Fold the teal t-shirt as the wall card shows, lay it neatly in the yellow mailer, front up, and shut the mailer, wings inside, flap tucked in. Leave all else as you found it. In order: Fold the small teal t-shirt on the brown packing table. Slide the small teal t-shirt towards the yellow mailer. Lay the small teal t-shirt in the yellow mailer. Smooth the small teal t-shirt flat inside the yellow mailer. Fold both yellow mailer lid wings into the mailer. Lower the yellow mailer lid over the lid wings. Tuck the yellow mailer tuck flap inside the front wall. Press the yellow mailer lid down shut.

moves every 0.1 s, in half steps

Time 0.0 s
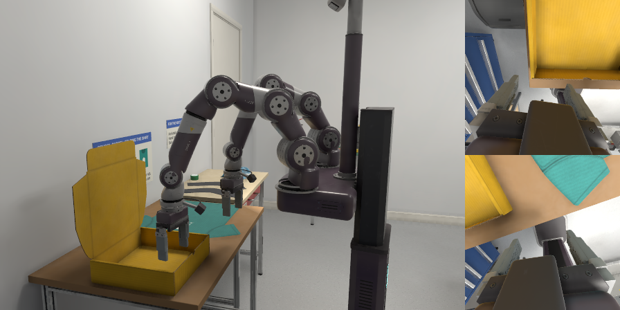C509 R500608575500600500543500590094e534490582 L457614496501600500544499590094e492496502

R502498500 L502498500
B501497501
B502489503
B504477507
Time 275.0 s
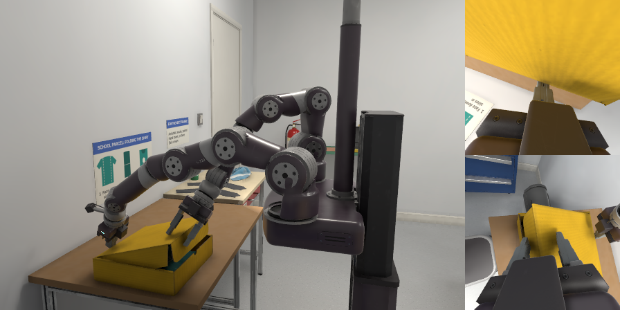C509 R456609510446577465416454528055e528509538 L395628537471585545456530415000e466544486

R492502502502500504500e494506498
R494502502502500506500e498508498
R496504500e502508498
R498504500502500504500e500508498
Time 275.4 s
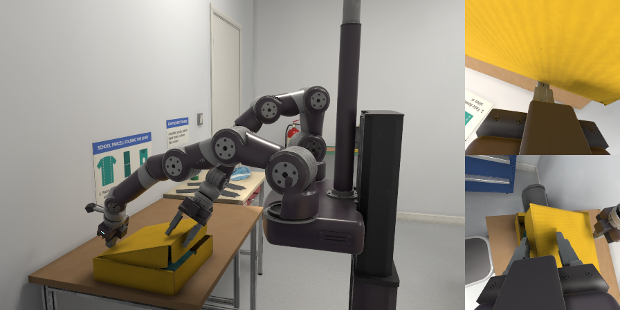C509 R455610510445576465417452528055e527510538 L395627537471585545456530415000e466544486

R498504500502500504500e500508498
R498504500e500508498
R498502500502500504500e500506498
hold
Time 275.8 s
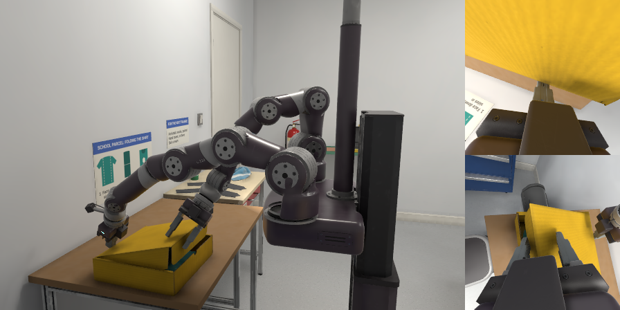C509 R455611510444576466417451527055e527510537 L395627537471585545456530415000e466544486

hold
hold
R498498500500502502500
R498500500500502504500
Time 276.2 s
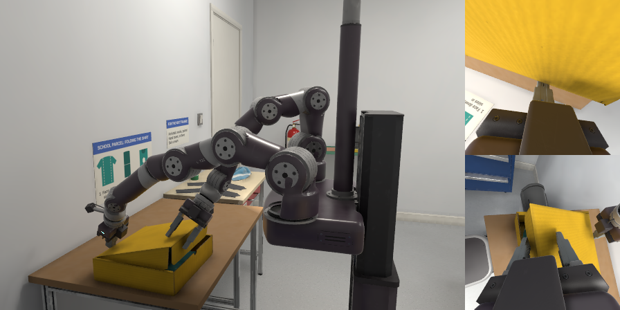C509 R456611510443575467418450528055e527510537 L395627537471585545456530415000e466544486

R500504500e502510498
R500506500500500506500e498508498
R502506498502500506500e500510496
R502506498502500506500e500510496
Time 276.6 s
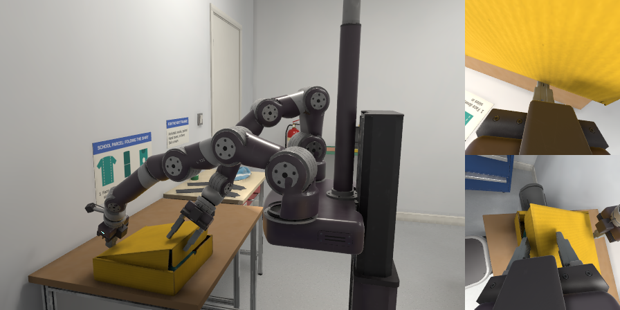C509 R456613510441574467419448527055e527512537 L395627537471585545456530415000e466544486

R502506498502500506500e496508496
R500508498502500506500e494510496
R500508498502500506500e496510496
R500506500502502506500e496510496
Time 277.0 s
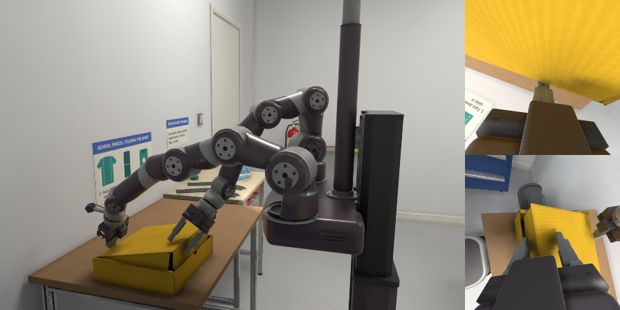C509 R457615510439572468421445527055e527513536 L395627537471585545456530415000e466544486

R502506498502502506500e496508496
R502506498500500504510e492508496
R500502500498500496500
R500500500496500488500
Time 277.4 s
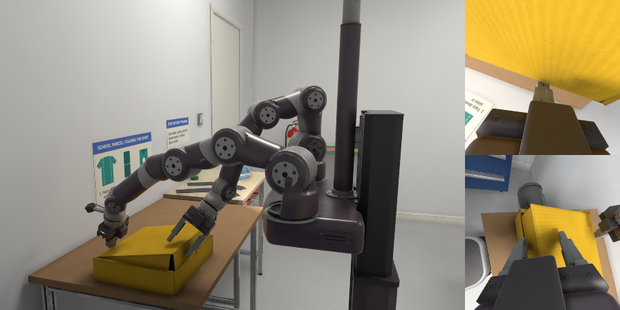C509 R457616509440573468420447528065e525513536 L395627537471585545456530415000e466543486

R504498498494500484500
R504496498494500484500
R504496498494500484500
R504498498494500482500
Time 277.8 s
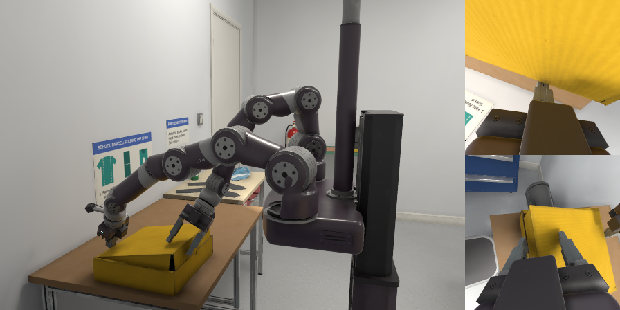C509 R458616509449579464414458530065e520509536 L395628537472585545456530415000e466543486

R504498498494500482500
R504498500494500484500
R504498500494498484500
R504500498494498482500
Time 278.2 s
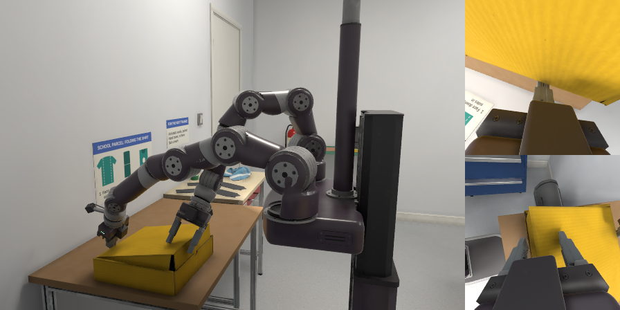C509 R458615509460583460409471531065e512505536 L395628537472585545456530415000e466543486

R504500498494500482500
R504500498494500484500
R504502498494500484500
R504502498494500484500
